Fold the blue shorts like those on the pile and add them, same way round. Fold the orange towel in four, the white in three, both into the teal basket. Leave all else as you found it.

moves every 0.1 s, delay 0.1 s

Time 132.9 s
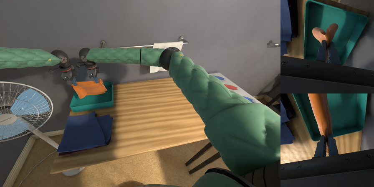C544 R420623415499600508480492598008e544558379 L382623407498600509480490598008e332523294

hold
hold
hold
hold
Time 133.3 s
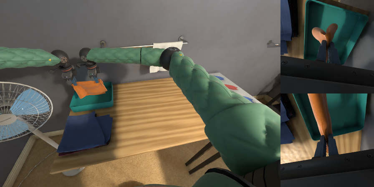C544 R420623415499600508480492598008e544559379 L382622407498600509480490598008e331523294

hold
hold
R501499502502500500500 L501499502502500500500
R500500505503500501500 L500500506503500501500
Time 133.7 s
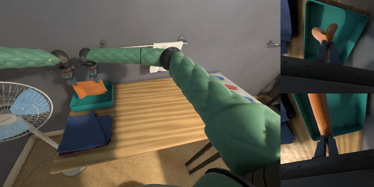C544 R420623415499600508480491598008e544558379 L382622407498599510480490598008e331523294

R498502511506499502500 L498502511505499502500
R498504517509499502500 L497504517508499502500
R497507520511500502500 L495507521511500502500
R495509523512500503500 L494509523513500502500
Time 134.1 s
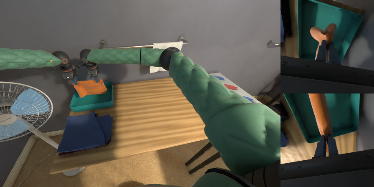C544 R418625421497598518480481596008e543559379 L381625414496598519481481596008e332525295

R495511523513500503497 L495511523513499503500e503521511
R496512522514500503500e489507498 L496512523513500503500e502527511
R497513522513500503500e489508498 L496513522513500503500e503526512
R497514520512500503500e489513497 L496514520512500503500
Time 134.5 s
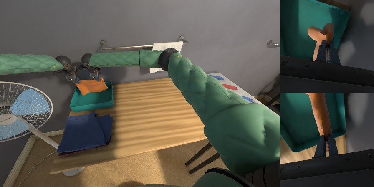C544 R416631432493593536481463591007e542560378 L378631424493593536482463591007e332532297

R497516518511500503500e487515497 L497516519511500503500
R497517517510500503500 L497516517510500502500e504530511
R498515515509500502500 L497515514509500502500e501534506
R498513511508500501500 L497514511508500502500e503527507
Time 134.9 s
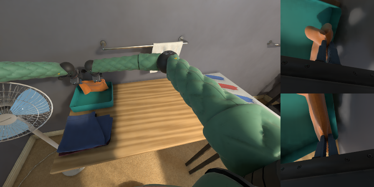C544 R414639440490586550483449585007e539564378 L377638433490586550483449585007e332541299

R499508507506500502500 L498509507506499501500
R501504504504500501500 L500504504504499501500
R502502502 L501500501503500501500
R502499500
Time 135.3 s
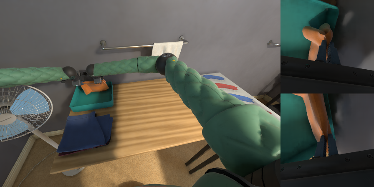C544 R414642443489582556483443581007e539566377 L376642436489582556483443581007e332545299

R501498499501500501500 L501498499
R501498499
R502499499501500500500
hold
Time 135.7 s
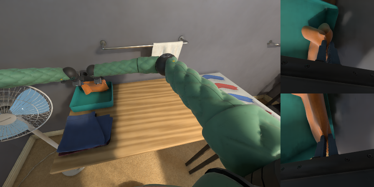C544 R414642444488582556484443580007e539566377 L376642436489582556483443580007e332545299

hold
hold
L500497499
hold
hold
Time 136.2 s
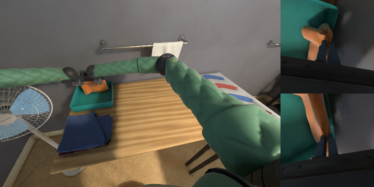C544 R414642444488582556484443580007e539566377 L376642436489582556483443580007e332545299

hold
R501499501 L501499501
R500500504501501500500 L500500503
R499502507 L499502507501500501500
R498504510 L499505510
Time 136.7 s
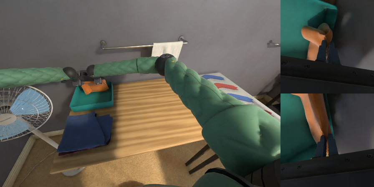C544 R413643446489582556484443580007e537567377 L375643438488582556484442580007e333546301

R499506510502500500500 L499508509502500501500
R500507506 L500509505
R502507497 L501507497
R503506489 L503505490e503507504
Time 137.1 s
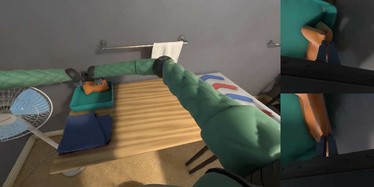C544 R413647448489581557484442580007e536569376 L375648440488581557484441579007e334549302

R504505486 L504505485e502505503
R504505485 L504505485500501500500
R504505485499500500500e495507498 L504505485498501500500
R504506485497501500500e493505498 L503506485497500500500
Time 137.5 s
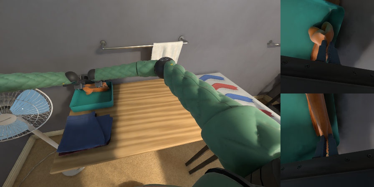C544 R414651442489582557484442580007e538570377 L376651434489582557485442580007e332549300

R504506485497500500500e494508498 L504506485497500499500
R504506485497500499500 L504506485497500499500
R504506485497500499500 L504506485497500500500
R504506485496500499500 L504507485496500500500
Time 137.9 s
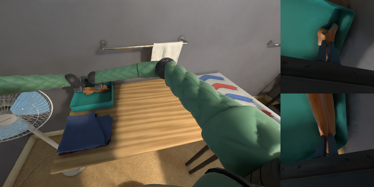C544 R415654436490584553483446583007e539572377 L377654428489584553484446583007e331550298

R505507486495500499500 L504508485495500499500
R504508487495500499500 L504508486495500499500
R504509487495500499500 L503508487495500499500
R504510486494501499500 L503509487494500499500
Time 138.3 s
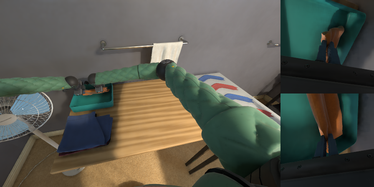C544 R416659430491588546483453586007e540575377 L378659422491588547483453586007e330551297

R504510487494501499500 L504509486494500499500e506504509
R503509487495500499500 L504509487495500499500e506503510
R503509488495500499500 L503509488495500499500
R504511488494500499500 L503511487495500499500
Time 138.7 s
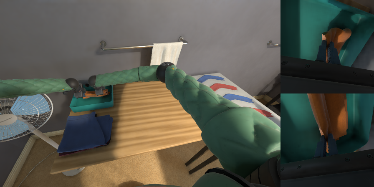C544 R417664425493592539483460590007e541578376 L379664417492592539482460590007e330551298

R504510488494500499500 L503510488495500499500
R503510489495500499500 L503509489495500499500
R502506493497500499500e490506497 L503506492496500500500
R502503495498500499500 L502504495497500500500
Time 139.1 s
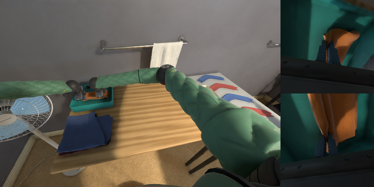C544 R418668421494594533482466592007e541580375 L380668413493594534482466592007e331552298

R502500497 L501501497
R502499498499500500500
hold
hold
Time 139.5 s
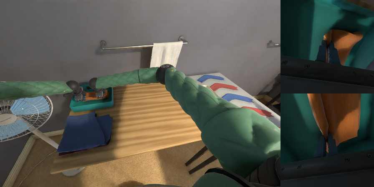C544 R418669420494594532482467593007e541580376 L380669413494594533482467593007e331552298

R501498499500500500540 L502498499499500500540
R501497498500500500540 L502497498499500500540
R502496497500500500540 L501495497500500500540
R502494496500500500535 L501494496500500500537
R502493494 L502493494
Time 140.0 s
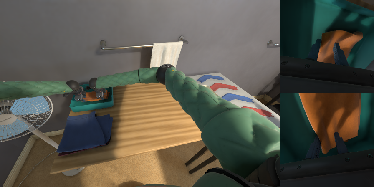C544 R418668420494594532482467593047e541580376 L380668412494594532482467593047e330552297

R502493493 L502492493
R502491492 L502491492
R502490492 L503490492
R503490493e494503499 L503489493e502497503
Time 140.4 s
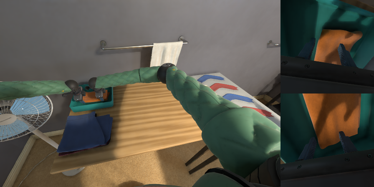C544 R419665417494594532482467593060e543578376 L381665409494594532482467593060e328550295

R503489493e496498500 L502488494
R503483491e496494501 L503483492
R504476490 L504477489
R506471489 L505471489
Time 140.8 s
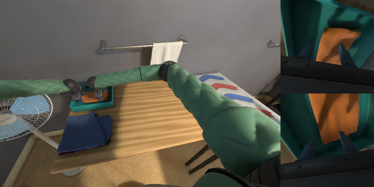C544 R419659414494594532482467593060e545574377 L382659406494594532482467593060e326546291

R509472489 L507471489
R512472492 L510472491e500490499
R517474495 L512475493e503490504
R521478496 L514477495
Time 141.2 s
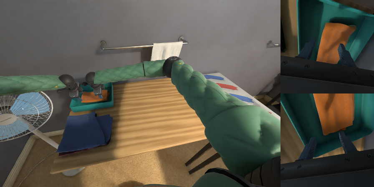C544 R424647410494594533482467593060e552568379 L385648402494594532482467593060e325541288

R523479497 L516478496
R524480499 L517480497
R525481500 L518481498
R526484500e519492501 L519484499
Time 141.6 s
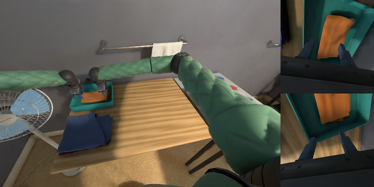C544 R432640409494594533482467593060e560565380 L390640401494594532482467593060e325539288

R525486501 L517487500e509495514
R519489502 L513490500
R512493501 L509492500
L504497499
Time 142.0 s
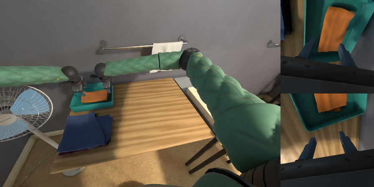C544 R442634410494594532482467593060e570560380 L397635401494594532482467593060e327536291

hold
hold
R502498499
hold
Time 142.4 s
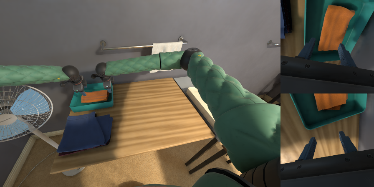C544 R443634410494594532482467593060e571560380 L397634401494595532482467593060e327535291

hold
L502498499
hold
hold
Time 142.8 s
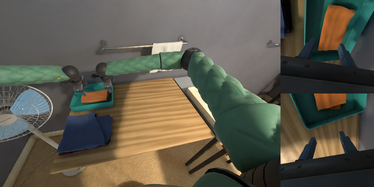C544 R443634410494594532482467593060e570560380 L398634401494595532482467593060e327535291

R504498499 L503498499
R508496499500500501500 L506496498501502500500
R514494499500501503500 L510494497502505500500
R520493498499501504500 L513493497503507500500
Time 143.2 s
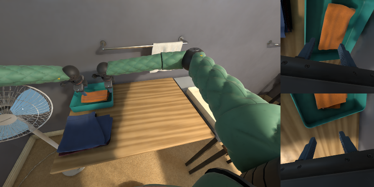C544 R446633410492594532483467593060e575560379 L400633401495594534485466593060e327535291

R528492499499501506500 L518491497504510499500
R534490500500501507500 L522490497504513499500
R537489500500502507500 L524489497505514499500e503501505
R540488500499502508500 L526488497506515498500e502499503
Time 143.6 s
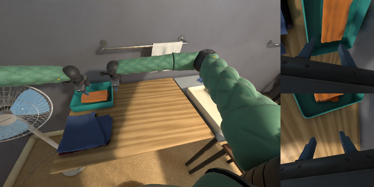C544 R459629410484593532488466593060e593561376 L408630400503592540502460592060e326535290

R540489501499502508500 L527488498506516498500
R539490502500502508500e544504485 L526489499506515499500
R539489503500502508500e544502483 L526489500506515498500
R540490503499502509500e545504480 L526489500506516498500
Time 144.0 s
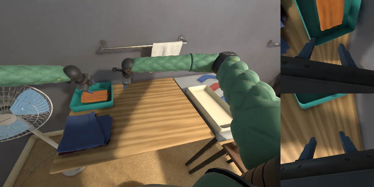C544 R476625411473591533496465594060e615561368 L419625400516587546522452585060e326534290

R538491503499501509500 L526490500506516499500
R538491504500501508500 L526491501506516499500
R537492504500502508500 L526492502506516498500
R537491504499502508500 L526491502506516498500e507503512
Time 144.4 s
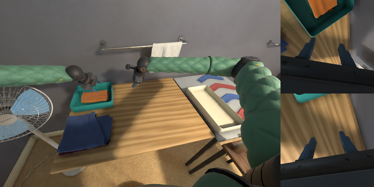C544 R492622413462587533502465594060e633563358 L430622401529583548540444572060e326536292

R537492505499502508500 L526492502506516498500e509501514
R536493505500502509500 L526492503506515498500e509501514
R535494505500502509500 L525493503506515498500e510502515
R535493506500502508500 L525493503506516499500
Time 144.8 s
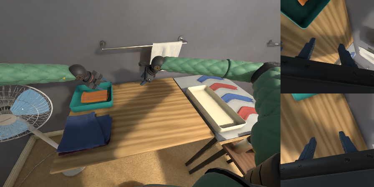C544 R508618416452581534510467594060e649564345 L441618402542578547554437556060e329534296

R534494505499502508500e524500477 L525495504506516499500
R534496505499502508500e523499477 L525496504506516498500
R532496506500502508500 L525496503506515498500
R532497506500502508500 L524497503506515498500
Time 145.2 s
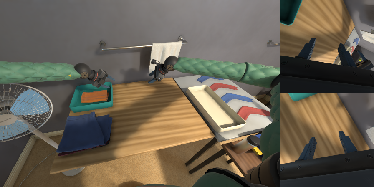C544 R523617418444575535516469594060e661563333 L452617404554573542564432536060e332537301

R532497506500502509500 L525497504506515499500
R531497505500502509500 L524498504507514500500
R531498506500502509500 L525499505511510502500e514509519
R530498507499502509500 L525499506514506504500e519496522
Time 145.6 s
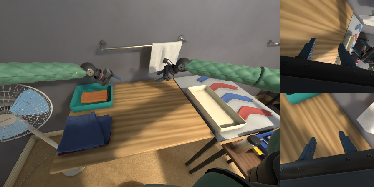C544 R537617421435567536523472593060e670564321 L463617407562568538569429514060e336542307

R530498509499502509500 L524498507516504505500
R529500509500502508500 L524500507516504505500
R527499511500502508500 L524499509515504505500
R526499512500501509500 L523500511515504505500e515522518
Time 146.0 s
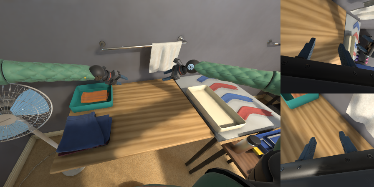C544 R550617426428558538530477593060e675565313 L474617411560563550575435492060e342543315

R526499514500502509500 L522500512516504505500e515526517
R527500515500502509500e499506500 L523500513516504505500e516532517
R526500515500502509500e499510499 L523500515515504504500e517535517
R525499516500502509500 L523501516516504504500e519534516
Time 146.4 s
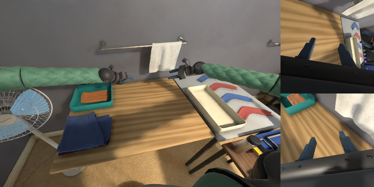C544 R563617433422548540535481592060e677567309 L485618418559554560579445473060e348555321

R524500516500502508500 L522501517516504505500
R524500518500502508500 L523501517516504505500
R524501519499502509500 L522501518516504505500e522544512
R523501519499502509500 L521502519516504505500e522552508
